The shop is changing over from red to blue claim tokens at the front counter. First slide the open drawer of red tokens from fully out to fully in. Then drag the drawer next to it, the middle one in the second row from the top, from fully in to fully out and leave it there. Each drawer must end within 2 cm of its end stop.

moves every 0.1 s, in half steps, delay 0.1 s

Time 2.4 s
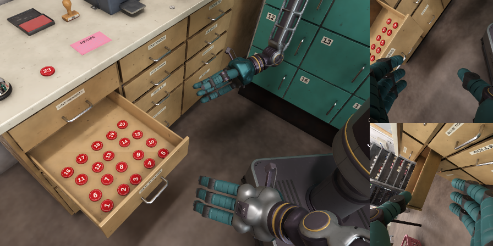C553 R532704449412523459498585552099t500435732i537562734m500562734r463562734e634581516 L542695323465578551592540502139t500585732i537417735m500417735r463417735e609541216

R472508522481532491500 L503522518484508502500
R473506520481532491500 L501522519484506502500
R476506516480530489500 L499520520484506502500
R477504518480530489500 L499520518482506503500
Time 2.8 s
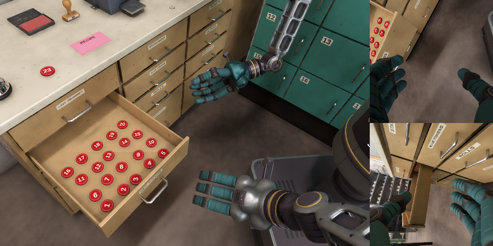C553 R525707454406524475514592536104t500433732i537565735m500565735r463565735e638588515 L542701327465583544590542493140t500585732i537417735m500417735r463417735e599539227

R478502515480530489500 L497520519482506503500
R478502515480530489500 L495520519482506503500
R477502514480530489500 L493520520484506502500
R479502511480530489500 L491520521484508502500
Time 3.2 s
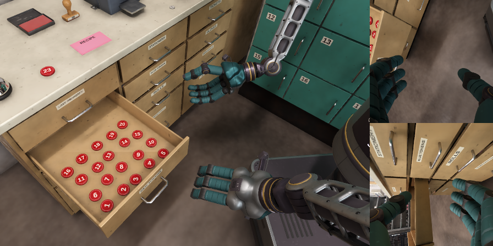C553 R519709458405529491527595516104t500433732i537565734m500565735r463565735e640592515 L541706331464586535588544484140t500585732i537417735m500417735r463417735e587537241

R480502510478530489500 L489520522482508503500
R482502509478530489500 L488518522482506503500
R482500509480530489500 L485518521482506503500e457496589
R481498506480528489500 L482516520482506503500e462498587
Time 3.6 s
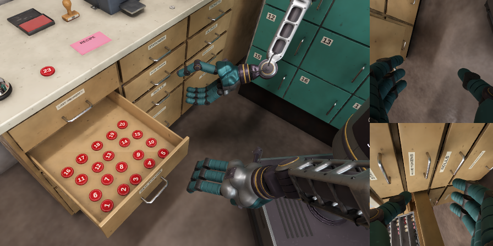C553 R514711462407536507536593493104t500433732i537565734m500565734r463565735e640595513 L538711336463589527586544474140t500585732i537417735m500417735r463417735e578536257

R483498505481526491500 L482514520484504504500e465498593
R487500505484524492500 L482514520486504503500e469498588
R490498502487518495500 L487508516488504503500
R493496499492512497500e494514492 L493504509492502501500
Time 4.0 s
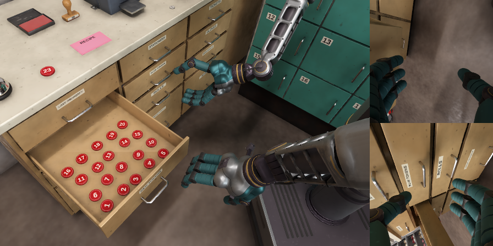C553 R511712464412545518539588473104t500433732i537565734m500565734r463565735e637597511 L533715340461590519583543465140t500585732i537417735m500417735r463417735e571536274

R497496499497506497500 L497500503
hold
hold
R502496499501500502500
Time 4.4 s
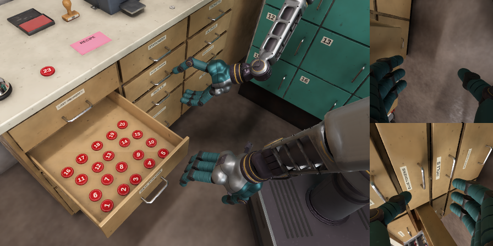C553 R510712464414547521540586469104t500433732i537565734m500565734r463565735e637598511 L533716341461591517583542464140t500585732i537417735m500417735r463417735e569536280

hold
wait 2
L502496499
R501492497 L502494499
R501490497
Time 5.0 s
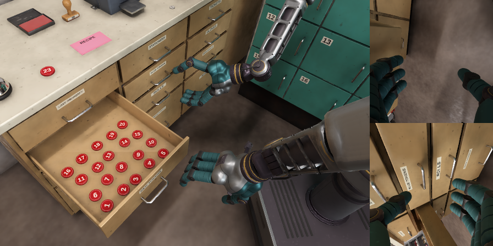C553 R510712464414546521539587469104t500433732i537565734m500565734r463565735e637599511 L533716341461591517583542464140t500585732i537417735m500417735r463417735e569536280

R502492499
hold
hold
Rt500502500i500498500m500498500r500498500 L498496501
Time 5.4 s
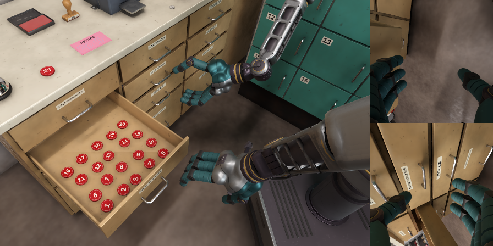C553 R510711464414546521539587469104t500433732i537565734m500565734r463565735e637598511 L533716341461591517583542464140t500585732i537417735m500417735r463417735e570536280

Rt500507500i500493500m500493500r500493500 L492496508
Rt500512500i500488500m500488500r500488500 L481496517
Rt500512500i500488500m500488500r500488500 L471494523
Rt500512500i500488500m500488500r500488500 L460494529
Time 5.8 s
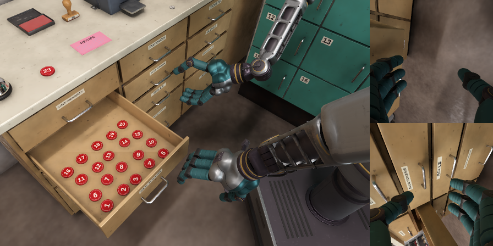C553 R510711464414546521539587469088t500440732i537557735m500557735r463557735e637598511 L530716344461591517583543464140t500585732i537417735m500417735r463417735e569535282

Rt500512500i500488500m500488500r500488500 L454494536
Rt500512500i500488500m500488500r500488500 L445496544500500504500
Rt500512500i500488500m500488500r500488500 L438498549501500508500
Rt500512500i500488500m500488500r500488500 L427502558504500509500
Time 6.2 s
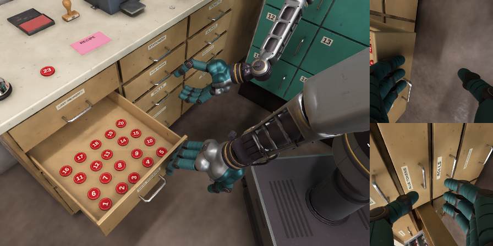C553 R510711464414546521539587469061t500454732i537543735m500542735r463542735e637598511 L519716352460590518583544464140t500585732i537422735m500417735r463417735e567535293

Rt500512500i500488500m500488500r500488500 L418502564505502511500i500494500e492540542
Rt500503500i500499500m500499500r500499500 L415504567503500514500i500492500e493548540
Rt500511497i500495499m500495499r500495499 L417504567504500516500e494550539
R501496497t500504500i500496500m500496500r500496500 L417504567506500515500i500491499e496552543
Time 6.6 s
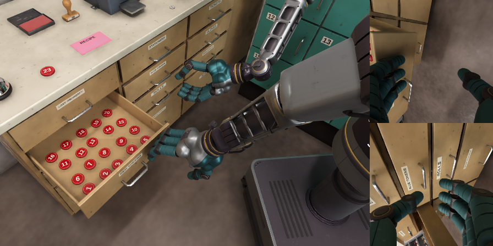C553 R510711464414546521539587469039t500464732i537532735m500532735r463532735e637598511 L503717364455587520580550465140t500585732i537421735m500417735r463417735e566542302

Rt500506498i500496499m500496499r500496499e499506498 L417502567506500515500i500491499e499558539
Rt500513496i500492498m500492498r500492498 L417502567506500515500i500490499e501558539
Rt500500501i500499500m500499500r500499500 L416502565506500515500e502564542
Rt500505499i500497500m500497500r500497500 L416502565506500515500i500490499e505570539
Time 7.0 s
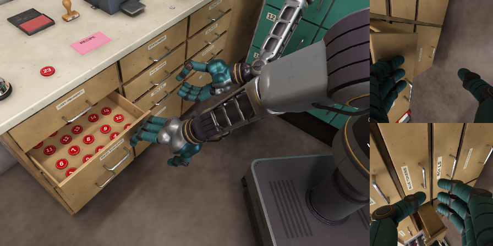C553 R510711464414546521539587469024t500474729i537526733m500526733r463526733e637598511 L482719381447581524575558468140t500585732i537420735m500417735r463417735e565552312

Rt500494502i500503501m500503501r500503501 L418502564507500517500e509574542
Rt500496502i500501501m500501501r500502501 L419500561507500517500i500491499e513574547
Ri500502501m500502501r500502501 L424500557506500515500e515578548
R496496502 L436500548503498512500i500491499e519570546
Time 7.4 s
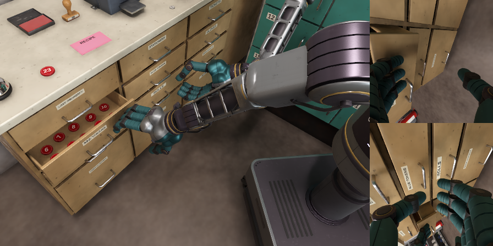C553 R510711464414546521539587469028t500471731i537527734m500527734r463528734e637598511 L464721396440576527569565470140t500585732i537418735m500417735r463417735e567565324

R488498507 L449498538502498510500i500491499e519560546
R477500512 L461496527e519548540
R467502516 L473494518e516538533
R459504521 L481494512e513530527
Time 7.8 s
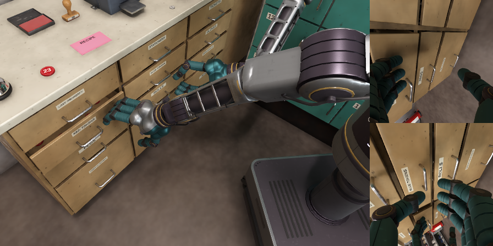C553 R506712466414546521539587469030t500469732i537528735m500528735r463528735e636598510 L453721404438573528567568470140t500585732i537416734m500417735r463417735e571576336

R454504525 L487494510i500494500e513524525
R453504524 L490494506502498504500e510522524
R459504521 L490494506e513520527
R467506516 L492496506i500494500e514522529
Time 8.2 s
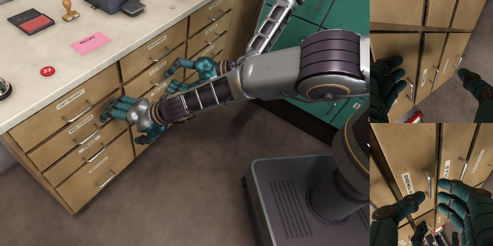C553 R495714471413546521538587469030t500469732i537528735m500528735r463528735e631598508 L450721406436572528566569471140t500585732i537418734m500417735r463417735e573579340

R473506509 L494498507e516518539
R479506507 L498502505i500487500e518512544
R484506504 Li500481500e516508550
R490504502 Li500476500
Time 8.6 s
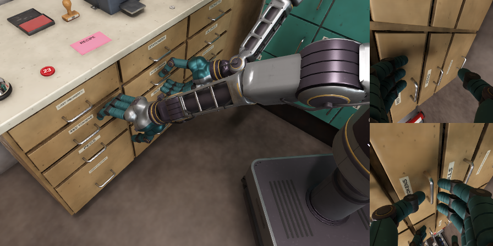C553 R490716474413546521539587469030t500469732i537528735m500528735r463528735e627599506 L448720407435570530564572472139t500585732i537429734m500418735r463417735e573582338

R496500500 Li500474500
Li500472499
L514498512i500470499
R498496501 Li500468498
Rt500499500 Li500467498
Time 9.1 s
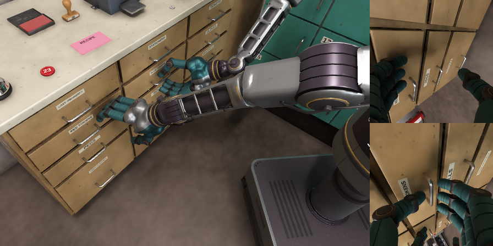C553 R489717474414546521539587469029t500470732i537528735m500528735r463528735e626600506 L447721406435570529564571472140t500586732i537428734m500418735r463417735e573583338

Rt500502500i500497500m500497500r500497500 L512494514i500465497
Rt500504500i500495500m500495500r500495500 L518492508i500464496
R498498501t500504500i500495500m500495500r500495500 L525488498i500463496
R497496499t500504500i500495500m500495500r500495500 L535484470i500461495
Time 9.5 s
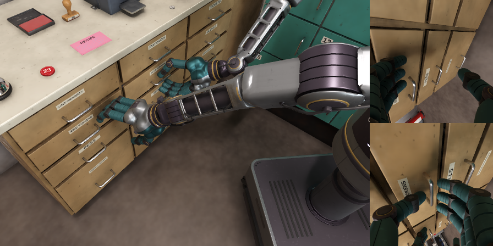C553 R488717474414546521539587469025t500472732i537526735m500526735r463526735e626600505 L448721406435570530564572472140t500585732i537426735m500418735r463417735e573582336

R498496501t500504501i500495500m500495500r500495500 L541480448i500466494
R498496501t500504501i500495500m500495500r500495500 L549476434i500480495
R498498501t500503501i500495500m500495500r500495500 L557478429i500511502
R498498501t500504500i500495500m500495500r500495500 L558472426i500526504
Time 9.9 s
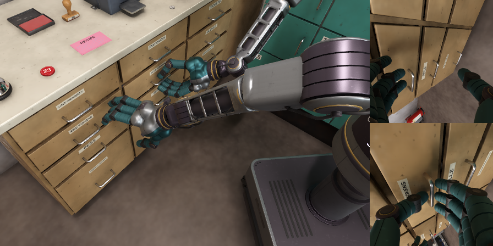C553 R487717474414546521539587469013t500478732i537520735m500520735r463520735e626600505 L456716397435570528564571471139t500585732i537388730m500417735r463417735e568571323

R498498501t500504500i500495500m500495500r500495500 L556472425i500527504
Rt500504500i500495500m500495500r500499500 L551476434500502496500
R497496499t500499501i500495500m500494500 L542480444i500507501
Rt500501500i500499500m500499499r500498499 L531486459
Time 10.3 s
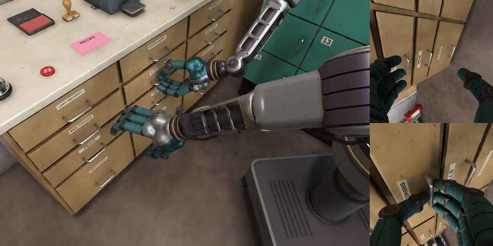C553 R487718475414546521539587469005t500482732i537515735m500515735r463516735e625600505 L466711384435571527565571471139t500585732i537413734m500417735r463417735e565560304

Rt500508496i500496498m500495497r500493497 L522490474
Rt500518492i500492496m500490495r500488495 L512496488
Rt500524488i500489495m500486494r500484494
hold
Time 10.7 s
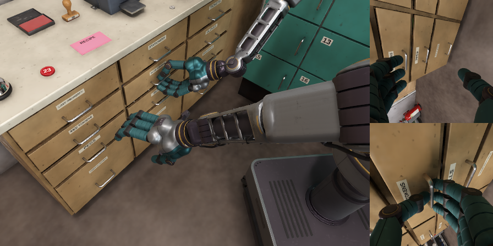C553 R487718475414546521539587469002t500484731i537510734m500513734r463516735e625600505 L471708377436571528565570471140t500585732i537417735m500417735r463417735e566557297

Rr500484494 L504496498
hold
R501496497
R504496494
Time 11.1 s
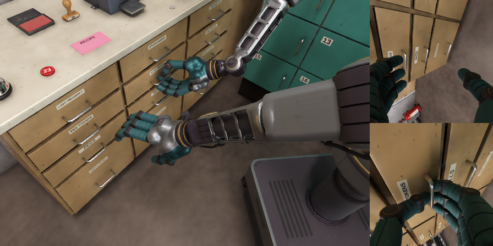C553 R486718475414546520540587470000t500485730i537504731m500513734r463516734e625600505 L472709376436572528566570471140t500585732i537417735m500417735r463417735e566557297

R510496492
R520496481498502501500
R537496469497502499500
R555496456497502497500
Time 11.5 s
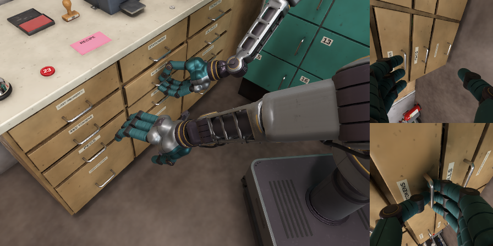C553 R489718473414547520540586469000t500485730i537503730m500513734r463516734e625599505 L472709376436572528566569471140t500585732i537417735m500417735r463417735e566556297

R568494444496504495500e521512504
R577494436493504494500
R584494431493504494500
R585494428493504494500
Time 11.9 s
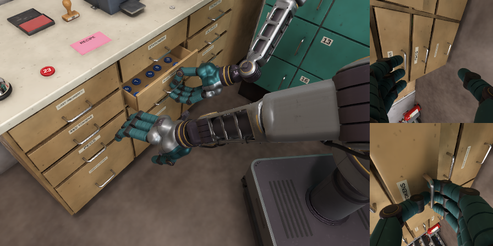C553 R501718463417551520544584467000t500486730i537502730m500513734r463516734e629599507 L472709376436572528566569471140t500585732i537417735m500417735r463417735e566556297

R585494428492504492500e522518500
R585494428492504492500e523522499
R585494428492506492500e517526495
R585494428492506492500e516530491
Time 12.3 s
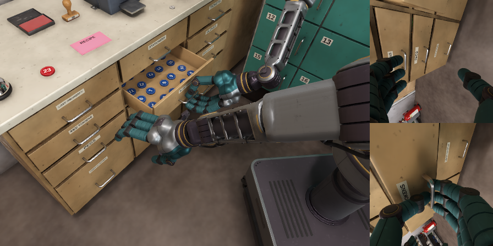C553 R522718447421558519549579463000t500486730i537503731m500513734r463516734e633600508 L472709376436572528566569471140t500585732i537417735m500417735r463417735e566556297

R586494425492506492500e515532489
R583492429492504492500e516534487
R581492430492504492500e515536485
R573494435493506494500t500520491m500485494r500483494e512538482
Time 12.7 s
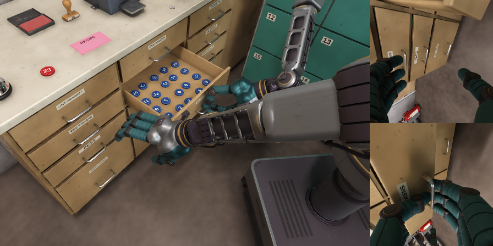C553 R540718432425564517554574459000t500486730i537503731m500513735r463517734e636605507 L472709376436572528566569471140t500585732i537417735m500417735r463417735e566557298

R561494444495506493500e509538481
R548494454496506495500
R536494466
R525492472497504499500
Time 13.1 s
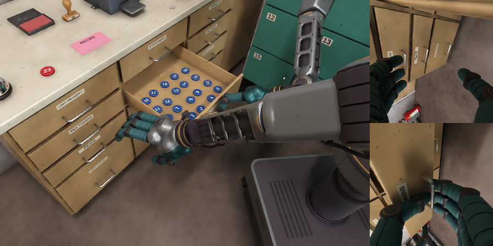C553 R552718423429568517557570457000t500486730i537503731m500513735r463517735e639611505 L472709376436572528566569471140t500585732i537417735m500417735r463417735e566557298

R519494477
R514494481
R511492485
R509492485
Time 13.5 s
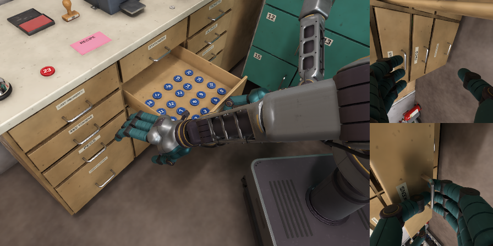C553 R556718420429568516557570457000t500486730i537503731m500513735r463517735e639613504 L472709376436572528566569471140t500585732i537417735m500417735r463417735e566557298

R507492486
hold
hold
R504490490t500510496i500498499m500493497r500491497
R506488489t500501500i500500501m500500501r500499500
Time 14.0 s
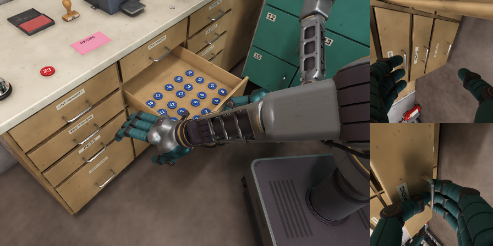C553 R557718419429568517557570456000t500486730i537504731m500513735r463517735e639613503 L472709376436572528566569471140t500585732i537417735m500417735r463417735e566557298

R509486490t500499500i500501500m500501500r500501500
R511484489t500499499i500501499m500501499r500501499
R511484491t500499499i500501499m500501499r500502500
R512486493t500499499i500499498m500500499r500503500
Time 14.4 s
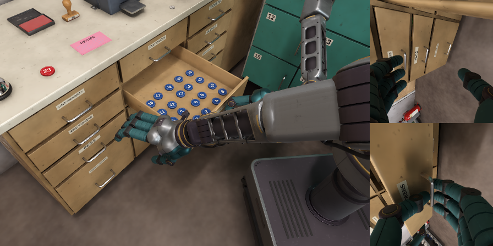C553 R558717418429568517557569456006t500483732i537509733m500517736r463518735e640614503 L472709376436572528566569471140t500585732i537417735m500417735r463417735e566556298

R513486495t500491499i500509498m500508498r500508500
R512486497t500483500i500518499m500513498r500513500
R516484496500500500500t500479501i500522499m500519499r500517500e510502502
R522480491498498501500t500481501i500524501m500518500r500517500e515500505
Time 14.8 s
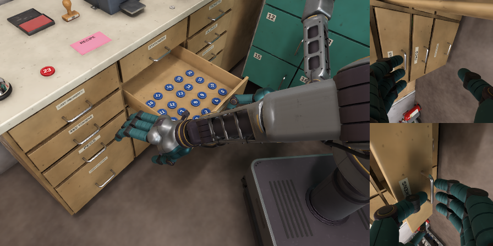C553 R560715417429568517556569455020t500475731i537519733m500523734r463525734e640614503 L472709376436572528566569471140t500585732i537417735m500417735r463417735e566557298

R531476485494496502500t500489501i500513501m500511500r500510500
R538472476490494502500
R543470469487490501500
R548468465486488502500i500500501
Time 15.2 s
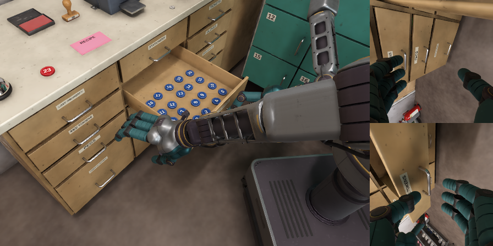C553 R567710413428569510558567453053t500458732i537540734m500540734r463540735e644612506 L472709376436572528566569471140t500585732i537417735m500417735r463417735e566557298

R547470468486490502500e531476522
R543472469486490502500e532478519
R533478475490492502500
R522486485494494500500
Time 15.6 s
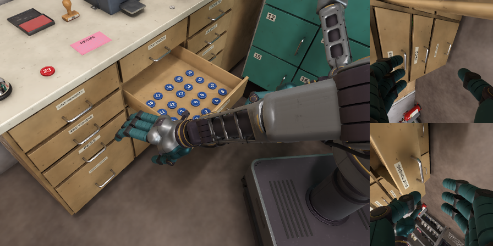C553 R576704406427569499560563451054t500458732i537541735m500540734r463540735e651607510 L472709376436572528566569471140t500585732i537417735m500417735r463417735e566557298

R511494491496496500500
hold
hold
R500496500
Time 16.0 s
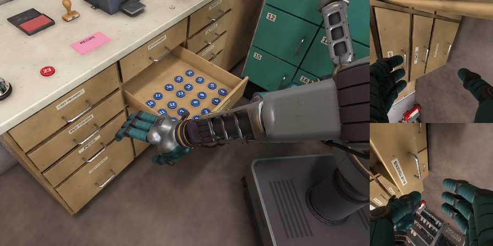C553 R579703404427568494562561451054t500458732i537541735m500540734r463540735e652605512 L472709376436572528566569471140t500585732i537417735m500417735r463417735e566557298

hold
hold
hold
hold
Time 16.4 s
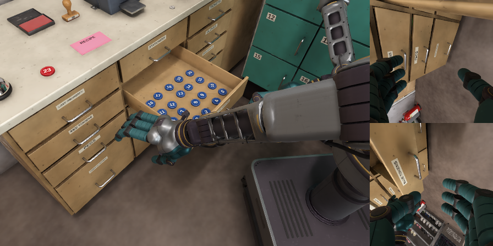C553 R579703404427568494562561451054t500458732i537541735m500540734r463540735e652605512 L472709376436572528566569471140t500585732i537417735m500417735r463417735e566557298

hold
hold
hold
hold
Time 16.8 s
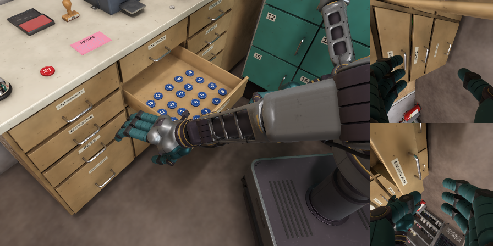C553 R579703404427568494562561451054t500458732i537541735m500540734r463540735e652605512 L472709376436572528566569471140t500585732i537417735m500417735r463417735e566557298

hold
